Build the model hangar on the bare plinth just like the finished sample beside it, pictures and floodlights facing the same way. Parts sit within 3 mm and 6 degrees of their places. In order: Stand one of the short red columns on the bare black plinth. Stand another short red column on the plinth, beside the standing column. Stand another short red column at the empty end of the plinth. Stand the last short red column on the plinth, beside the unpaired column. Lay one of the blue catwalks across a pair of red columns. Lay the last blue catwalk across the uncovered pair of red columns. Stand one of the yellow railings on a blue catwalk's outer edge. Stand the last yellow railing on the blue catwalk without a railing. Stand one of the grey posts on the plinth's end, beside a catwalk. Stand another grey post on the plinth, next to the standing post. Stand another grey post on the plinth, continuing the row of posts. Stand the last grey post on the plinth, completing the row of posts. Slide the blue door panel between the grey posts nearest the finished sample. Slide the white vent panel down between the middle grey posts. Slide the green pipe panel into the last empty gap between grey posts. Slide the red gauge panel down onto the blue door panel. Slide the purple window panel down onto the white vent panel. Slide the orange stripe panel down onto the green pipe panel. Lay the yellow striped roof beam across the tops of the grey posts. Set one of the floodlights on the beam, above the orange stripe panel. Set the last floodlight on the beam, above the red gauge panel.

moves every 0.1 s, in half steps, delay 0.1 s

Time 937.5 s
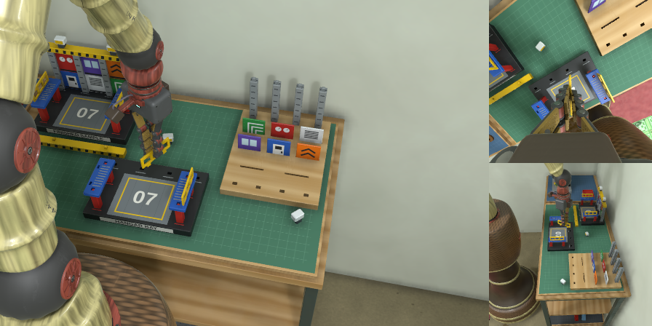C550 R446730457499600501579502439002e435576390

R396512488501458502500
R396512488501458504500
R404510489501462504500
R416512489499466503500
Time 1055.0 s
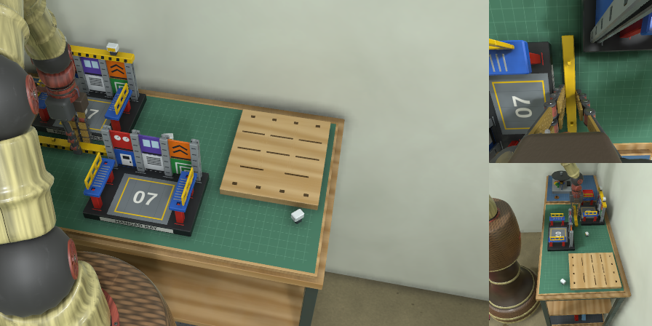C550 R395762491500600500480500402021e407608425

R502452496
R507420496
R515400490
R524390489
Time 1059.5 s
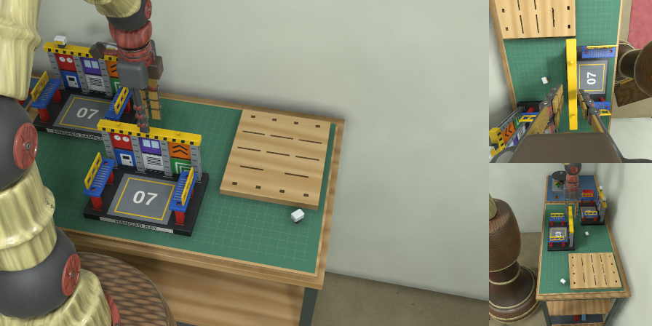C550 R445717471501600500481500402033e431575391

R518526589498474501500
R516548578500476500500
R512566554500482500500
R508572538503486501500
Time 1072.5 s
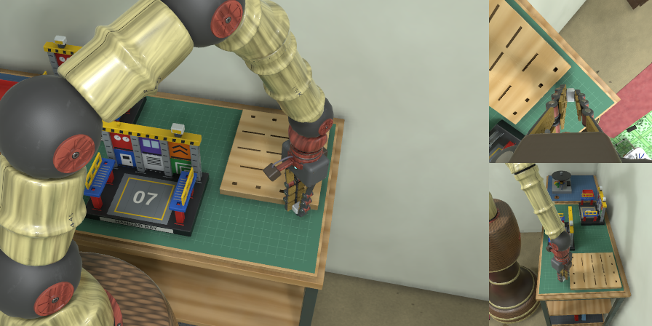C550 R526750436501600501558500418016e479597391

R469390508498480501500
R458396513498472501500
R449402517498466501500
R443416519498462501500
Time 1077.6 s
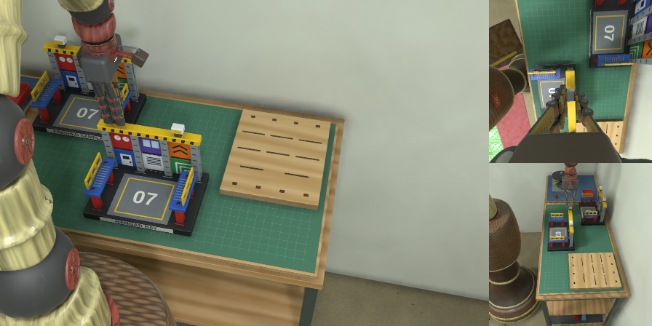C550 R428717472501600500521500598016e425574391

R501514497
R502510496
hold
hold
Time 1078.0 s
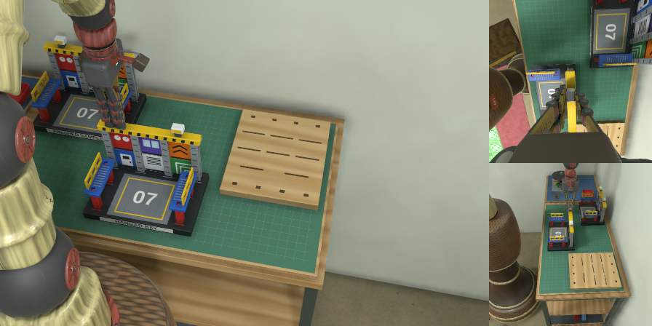C550 R428720472501600500521499598016e425576392

hold
R501502497500500500512
hold
hold
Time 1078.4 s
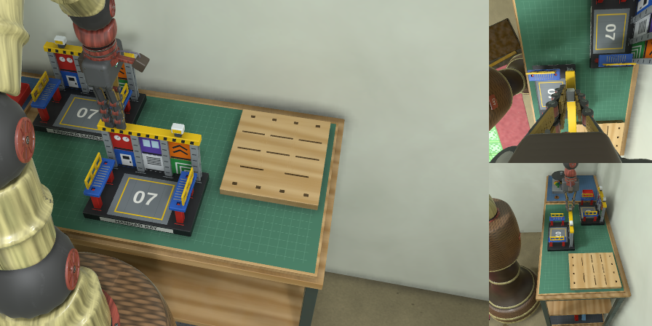C550 R428720472501600501521499598016e425576392

hold
hold
hold
R501494494
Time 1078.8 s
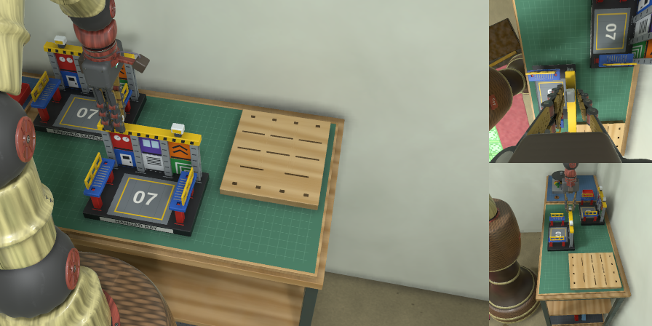C550 R428720472501600500521499598029e425576392

R502480496
R502460496
R508436497
R517422493
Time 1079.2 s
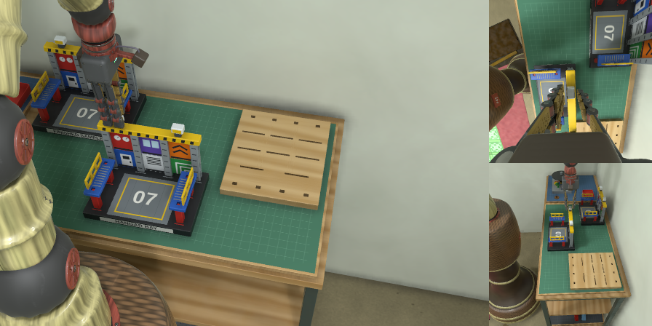C550 R428715471501600501521499598029e425574390

R546422489
R575430484
R598446478
R603458478
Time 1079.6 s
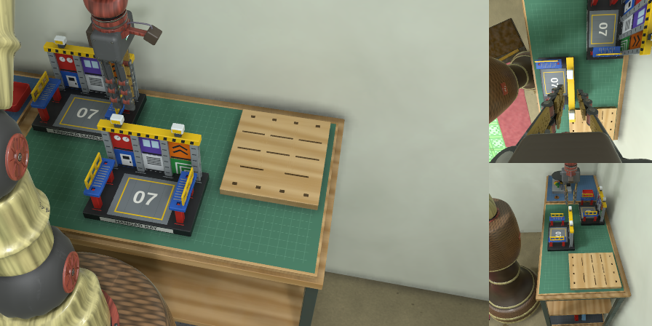C550 R438700469500600501521499598029e427569381

R587470479
R564480484
R534490490
hold
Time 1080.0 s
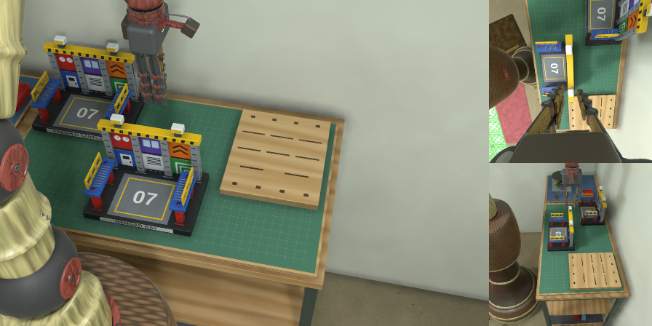C550 R454695466500600501521499598029e432566376

hold
hold
hold
hold
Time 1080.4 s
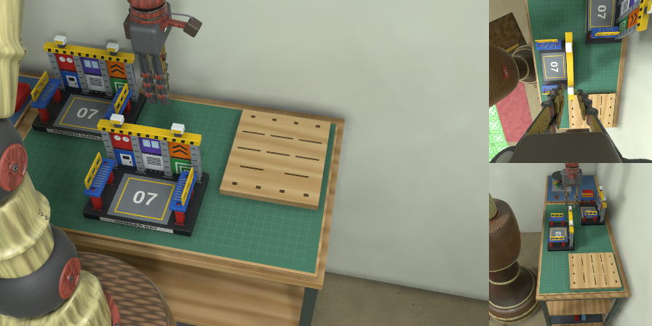C550 R455695466501600500521500598029e432566376

hold
hold
hold
hold
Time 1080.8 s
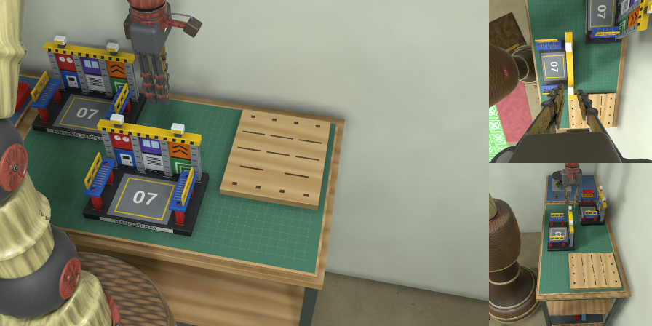C550 R455695466501600500521500598029e432566376

hold
hold
hold
hold
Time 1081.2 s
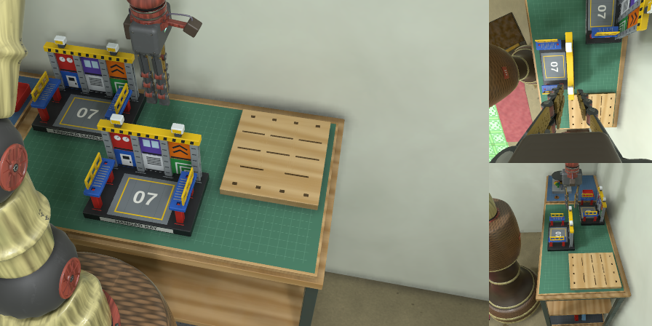C550 R455695466501600500521500598029e432566376

done
